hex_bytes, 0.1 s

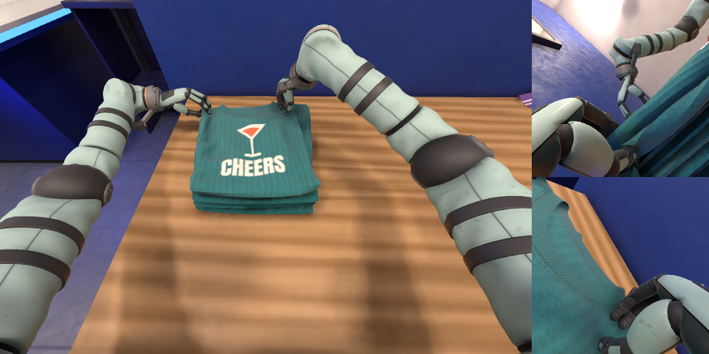R 56 319 485, 0 100 0, -38 0 93, 19, tips 13 24 104, 17 56 105, 3 56 105. L -173 320 468, 70 71 10, -70 71 -10, 2, tips 15 -35 102, 18 -50 105, 4 -49 104. Base. Head 0 36. Camera 1216, 0 80 60, 100 0 0

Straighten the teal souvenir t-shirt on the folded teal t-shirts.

800800800800800800F258008008008007F07FF8007F4800800800800800800800FFF80B7F4802800800800800800800800800800800800
